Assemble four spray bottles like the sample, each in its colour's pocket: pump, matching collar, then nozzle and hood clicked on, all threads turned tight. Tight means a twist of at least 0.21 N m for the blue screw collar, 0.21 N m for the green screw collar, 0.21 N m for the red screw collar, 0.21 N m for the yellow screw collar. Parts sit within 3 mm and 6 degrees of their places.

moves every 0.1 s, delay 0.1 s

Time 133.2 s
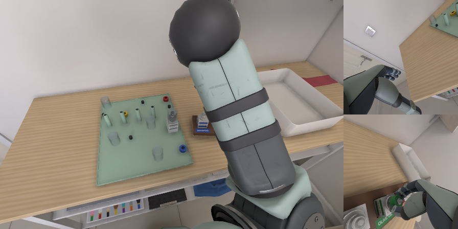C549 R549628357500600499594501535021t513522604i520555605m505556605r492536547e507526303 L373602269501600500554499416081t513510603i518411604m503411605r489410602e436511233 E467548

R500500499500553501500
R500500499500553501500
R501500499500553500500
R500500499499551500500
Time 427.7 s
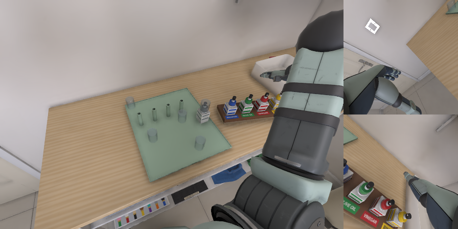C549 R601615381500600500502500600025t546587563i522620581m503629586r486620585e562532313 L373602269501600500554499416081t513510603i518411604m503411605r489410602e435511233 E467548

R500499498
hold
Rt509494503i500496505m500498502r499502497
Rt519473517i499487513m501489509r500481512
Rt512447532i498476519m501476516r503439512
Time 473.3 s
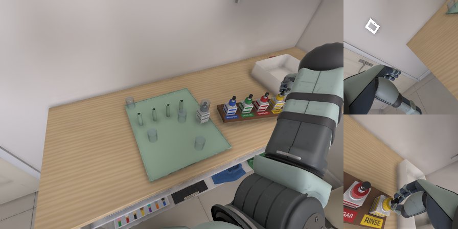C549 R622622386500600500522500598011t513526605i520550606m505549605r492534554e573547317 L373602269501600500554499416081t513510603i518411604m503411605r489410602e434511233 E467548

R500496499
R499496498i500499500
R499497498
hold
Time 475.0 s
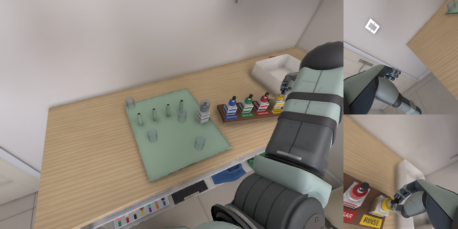C549 R622621386500600499522500598011t513526605i520550606m505548605r492534554e573546317 L373602269501600500554499416081t513510603i518411604m503411605r489410602e434511233 E467548

hold
R500500499
hold
hold
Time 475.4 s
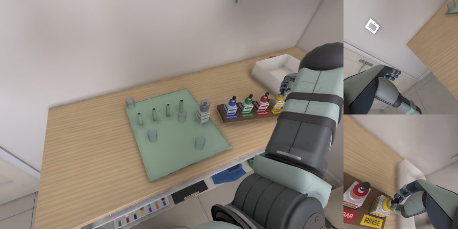C549 R622622386500600499522500598011t513526605i520550606m505548605r492534554e573547317 L373602269501600500554499416081t513510603i518411604m503411605r489410602e434511233 E467548

hold
R500499499500501500500t500501500i500499500
Rt500499500i500501500m500501500
hold
Rt500499500i500502500m500502500
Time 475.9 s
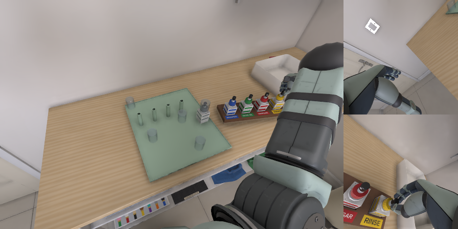C549 R622622386500600499523501597011t512526605i520550606m505549605r492534554e573547317 L373602269501600500554499416081t513510603i518411604m503411605r489410602e434511233 E467548

R499498498t500498500m500502500
R499494498t500496500i500503500m500504500
R500489498t500494500i500507500m500508500r500500501
R500485498t500496500
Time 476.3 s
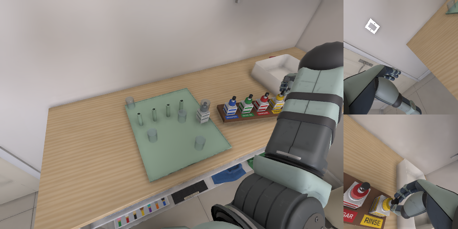C549 R622621386500600499523501597016t512523605i520552606m505551605r492534554e573546317 L373602269501600500554499416081t513510603i518411604m503411605r489410602e434511233 E467548

R500484498501499500500t500499500
R500488497507499501500
R500494496512500501500
R501497495515501501500
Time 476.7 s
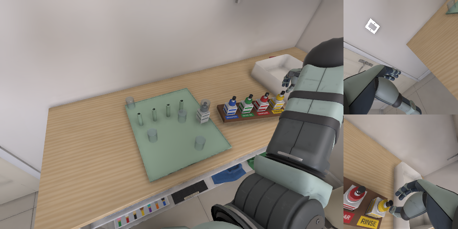C549 R622616386500600504522497597025t512520605i520558606m505558605r492534555e573543315 L373602269501600500554499416081t513510603i518411604m503411605r489410602e434511233 E467548

R501497495516500501500
R501497495515500501500
R500498496514500501500
R500498497509500501500
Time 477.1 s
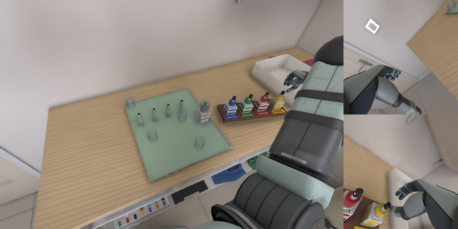C549 R622615385499597526523475594025t512520605i520558606m505558605r492534555e575540312 L373602269501600500554499416081t513510603i518411604m503411605r489410602e434511233 E467548

hold
hold
hold
Rt504502500i500504500m500501500
Rt524513498i501515500m500510502r500499506
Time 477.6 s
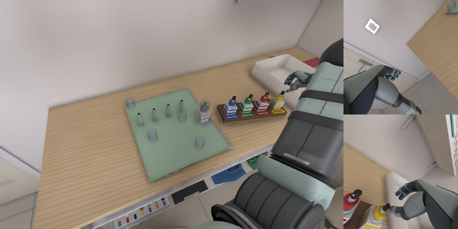C549 R622614385498594533523468592025t512520605i520558606m505558605r492534555e576540311 L373602269501600500553499416081t513510603i518411604m503411605r489410602e434511233 E467548

Rt540529487i502539493m500535502r499507528
Rt540544473i502552481m499558489r496541545
Rt518551463i501542480m498555480r494579528
Rt497542467i500521486m498536480r495578501
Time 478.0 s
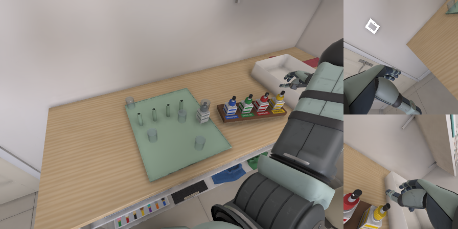C549 R622614385498594533523468592036t551545595i522594601m505591608r491540584e576540311 L373602269501600500554499416081t513510603i518411604m503411605r489410602e434511233 E467548

Rt489525480i500508493m499515488
Rt494508493i499500500m500504496r500515489
Rt497495505i495484512m500482512r500497502
Rt494482511i492457522m500440515r502463515
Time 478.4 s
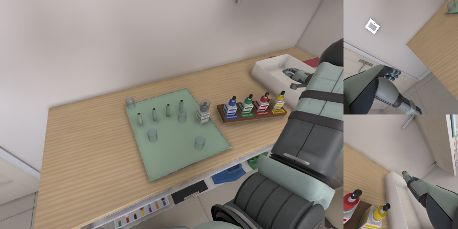C549 R622614385498594533523468592024t551585563i522616586m504627588r486616587e576540311 L373602269501600500554499416081t513510603i518411604m503411605r489410602e434511233 E467548

Rt484470511i493434517m501416487r504427498
Rt474463501i497443507m502432463r505427468
Rt476470495i500466499m502468461r505455455
Rt483479494i501489498
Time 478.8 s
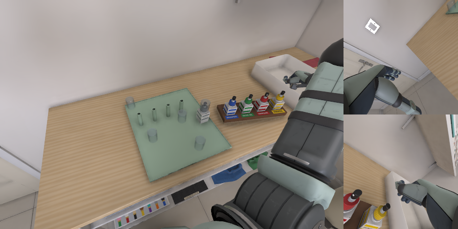C549 R622614385498594533523468592000t535559574i513556608m504544584r490546588e576540311 L373602269501600500554499416081t513510603i518411604m503411605r489410602e434511233 E467548

Rm500499493
Rt497497499i500497499
R500501499501500499500t499499499i500496499
R499505499t499499499
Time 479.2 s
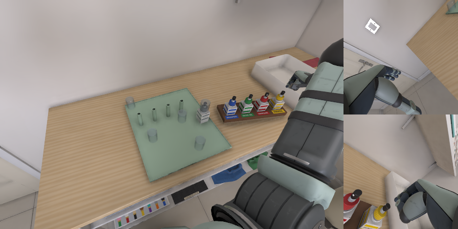C549 R622614385498594533523468592000t519538569i514543606m505537563r492533556e576540311 L373602269501600500554499416081t513510603i518411604m503411605r489410602e434511233 E467548

R499507498500500499500
R499507498i500499500
R499504499
R500501499
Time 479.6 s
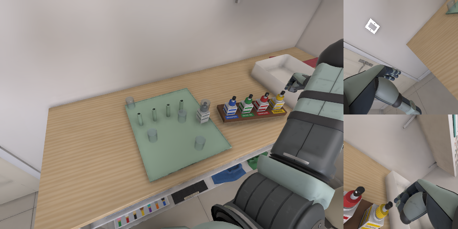C549 R622617385499594533523468592000t518537568i514541605m505537563r492533556e576541312 L373602269501600500554499416081t513510603i518411604m503411605r489410602e434511233 E467548

hold
hold
hold
R499501498
R498503498501499500500
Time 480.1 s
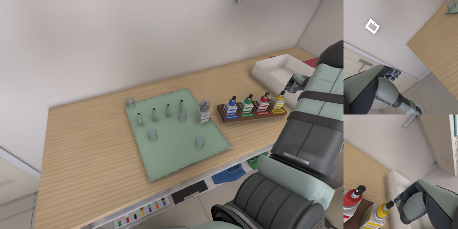C549 R622618385499594533523468592000t518537568i514540605m505537563r492533556e576542312 L373602269501600500554499416081t513510603i518411604m503411605r489410602e434511233 E467548

R499504498
R500504498
hold
hold
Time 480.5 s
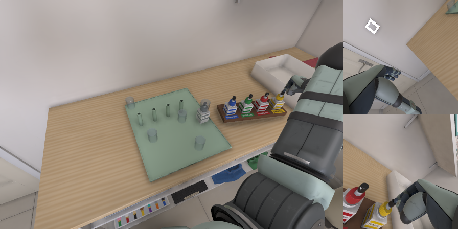C549 R622620385499594534522467592000t518537568i514540605m505537563r492533556e577543312 L373602269501600500554499416081t513510603i518411604m503411605r489410602e434511233 E467548

hold
R500502499
R500505498
R500506497
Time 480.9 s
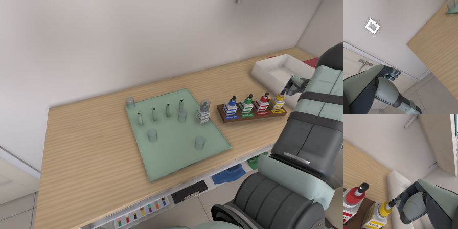C549 R622620385499594534522467592000t518537568i514540605m505537563r492533556e577543312 L373602269501600500554499416081t513510603i518411604m503411605r489410602e435511233 E467548

R500508497
hold
R501508499499501501500
R501508499i500498499
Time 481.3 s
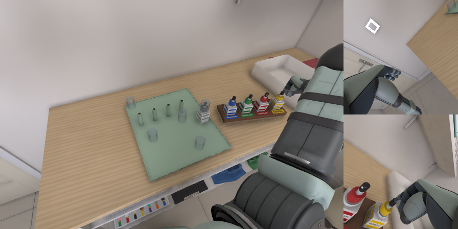C549 R622620385499594535522466591000t518537568i514542605m505537563r492533556e578544313 L373602269501600500554499416081t513510603i518411604m503411605r489410602e435511234 E467548

hold
Ri500497499
R501509498i501495499
R501510498i501495498
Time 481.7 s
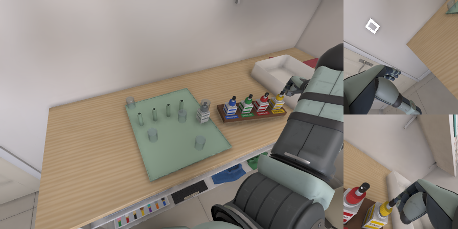C549 R622620385499594535522466591000t518537568i514542605m505537563r492533556e578544313 L373602269501600500553499416081t513510603i518411604m503411605r489410602e435511234 E467548

Ri501497499
Ri500499500
hold
hold
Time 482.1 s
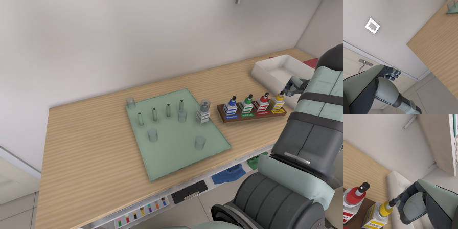C549 R622620385499593536522465591000t518537567i515541605m505537563r492533556e578544313 L373602269501600500554499416081t513510603i518411604m503411605r489410602e435511234 E467548

Ri500498499
hold
R501510498i501497499
R501511497
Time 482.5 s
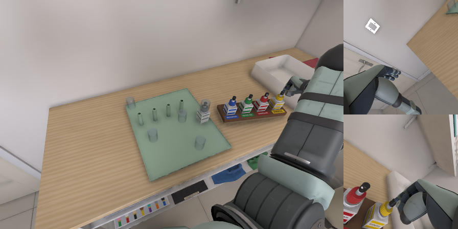C549 R622620385499593536522466591000t518537567i514543605m505537563r492533556e578544313 L373602269501600500554499416081t513510603i518411604m503411605r489410602e435511234 E467548

Ri501495498
Ri500495499
Ri501493498
hold
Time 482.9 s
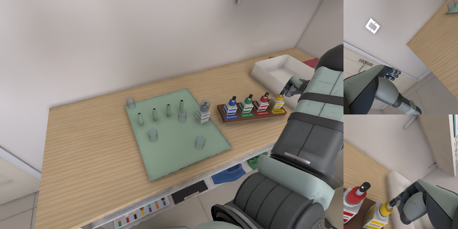C549 R622621385499593536522465591000t518537567i514544606m505537563r492533556e578544313 L373602269501600500554499416081t513510603i518411604m503411605r489410602e435511234 E467548

R501510497i501491497
Ri501492497
Ri501492497
Ri501491497
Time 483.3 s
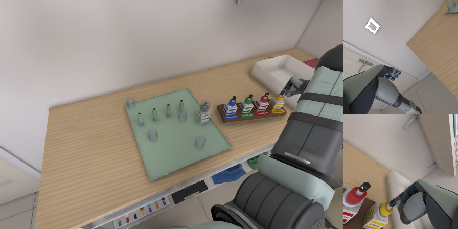C549 R622621385499593536522465591000t518537567i514543605m505537563r492533556e578544313 L373602269501600500554499416081t513510603i518411604m503411605r489410602e435511234 E467548

Ri501492497
Ri501492497
Ri502491497
hold
